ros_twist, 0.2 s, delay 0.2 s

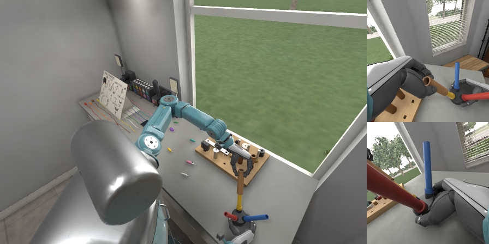R 458 156 17, -3 93 -37, 100 3 0, 60, tips 15 9 124, 23 85 125, 7 83 125. L 457 270 196, 3 -51 -86, -100 -2 -2, 19, tips 15 -29 124, 24 -61 126, 6 -63 125. Base. Camera 286 -167 863, -11 75 -65, 99 9 -6

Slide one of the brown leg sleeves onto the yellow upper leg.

right_twist: {linear: {x: 0.000, y: 0.000, z: 0.000}, angular: {x: 0.00, y: 0.00, z: 0.00}}
right_gripper: {position: 0.045}
right_thumb: {thumb_x: 0.000, thumb_y: 0.009, thumb_z: 0.000}
right_index: {index_x: 0.000, index_y: 0.000, index_z: 0.000}
right_middle: {middle_x: 0.000, middle_y: -0.005, middle_z: 0.000}
left_twist: {linear: {x: 0.000, y: -0.057, z: -0.098}, angular: {x: 0.00, y: 0.00, z: 0.00}}
left_gripper: {position: 0.004}
left_thumb: {thumb_x: 0.000, thumb_y: 0.000, thumb_z: 0.000}
left_index: {index_x: 0.000, index_y: 0.000, index_z: 0.000}
left_middle: {middle_x: 0.000, middle_y: 0.000, middle_z: 0.000}
cmd_vel: {linear: {x: 0.000, y: 0.000}, angular: {z: 0.00}}
